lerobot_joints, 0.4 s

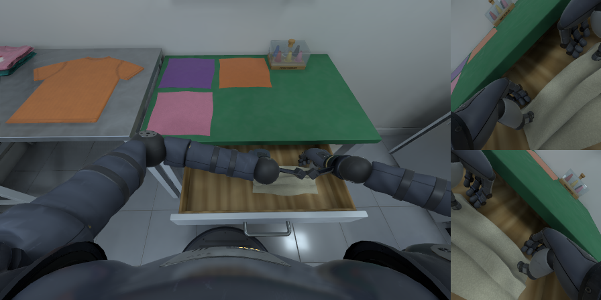R joints 28 78 -65 122 23 -40 60, 420 -314 666, 2 0 -100, 98 19 1, 22, tips 15 28 124, 21 65 125, 4 66 125, -12 66 122, -28 68 109. L joints 61 -1 -101 95 22 -86 95, 419 -139 665, 1 0 -100, -99 16 -1, 22, tips 14 -29 124, 21 -66 126, 4 -66 125, -12 -66 121, -27 -69 109. Torso joints 569. Base. Head 0 57. Camera 119 0 1267, 54 0 -84, 0 -100 0
{"right_j1.pos": 27.5, "right_j2.pos": 77.8, "right_j3.pos": -65.4, "right_j4.pos": 121.6, "right_j5.pos": 23.3, "right_j6.pos": -39.8, "right_j7.pos": 59.6, "right_grip.pos": 23, "right_thumb_x.pos": 14.8, "right_thumb_y.pos": 28.2, "right_thumb_z.pos": 124.2, "right_index_x.pos": 20.8, "right_index_y.pos": 65.1, "right_index_z.pos": 124.9, "right_middle_x.pos": 4.4, "right_middle_y.pos": 65.9, "right_middle_z.pos": 124.8, "right_ring_x.pos": -12.5, "right_ring_y.pos": 66.2, "right_ring_z.pos": 121.6, "right_little_x.pos": -28.0, "right_little_y.pos": 67.7, "right_little_z.pos": 109.3, "left_j1.pos": 60.6, "left_j2.pos": -1.4, "left_j3.pos": -101.0, "left_j4.pos": 94.5, "left_j5.pos": 21.8, "left_j6.pos": -85.9, "left_j7.pos": 95.2, "left_grip.pos": 23, "left_thumb_x.pos": 14.3, "left_thumb_y.pos": -28.7, "left_thumb_z.pos": 123.9, "left_index_x.pos": 21.2, "left_index_y.pos": -65.9, "left_index_z.pos": 125.6, "left_middle_x.pos": 4.2, "left_middle_y.pos": -65.8, "left_middle_z.pos": 125.0, "left_ring_x.pos": -12.4, "left_ring_y.pos": -66.3, "left_ring_z.pos": 121.4, "left_little_x.pos": -27.4, "left_little_y.pos": -68.6, "left_little_z.pos": 109.2, "t1.pos": 568.9, "forward.pos": 0.0, "left.pos": 0.0, "turn_left.pos": 0.0, "pan.pos": -0.1, "tilt.pos": 57.4}

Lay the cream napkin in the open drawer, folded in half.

{"right_j1.pos": 27.5, "right_j2.pos": 77.7, "right_j3.pos": -65.5, "right_j4.pos": 121.5, "right_j5.pos": 23.4, "right_j6.pos": -39.7, "right_j7.pos": 59.5, "right_grip.pos": 11, "right_thumb_x.pos": 14.9, "right_thumb_y.pos": 34.7, "right_thumb_z.pos": 124.3, "right_index_x.pos": 20.8, "right_index_y.pos": 59.0, "right_index_z.pos": 124.9, "right_middle_x.pos": 4.4, "right_middle_y.pos": 59.6, "right_middle_z.pos": 124.9, "right_ring_x.pos": -12.5, "right_ring_y.pos": 58.1, "right_ring_z.pos": 121.7, "right_little_x.pos": -27.1, "right_little_y.pos": 58.0, "right_little_z.pos": 109.3, "left_j1.pos": 60.4, "left_j2.pos": -1.4, "left_j3.pos": -101.2, "left_j4.pos": 94.2, "left_j5.pos": 21.6, "left_j6.pos": -85.7, "left_j7.pos": 95.2, "left_grip.pos": 9, "left_thumb_x.pos": 15.3, "left_thumb_y.pos": -35.7, "left_thumb_z.pos": 124.7, "left_index_x.pos": 21.3, "left_index_y.pos": -56.2, "left_index_z.pos": 125.7, "left_middle_x.pos": 4.2, "left_middle_y.pos": -58.0, "left_middle_z.pos": 125.1, "left_ring_x.pos": -12.4, "left_ring_y.pos": -58.2, "left_ring_z.pos": 121.5, "left_little_x.pos": -27.5, "left_little_y.pos": -60.4, "left_little_z.pos": 109.2, "t1.pos": 568.5, "forward.pos": 0.0, "left.pos": 0.0, "turn_left.pos": 0.0, "pan.pos": -0.1, "tilt.pos": 57.4}
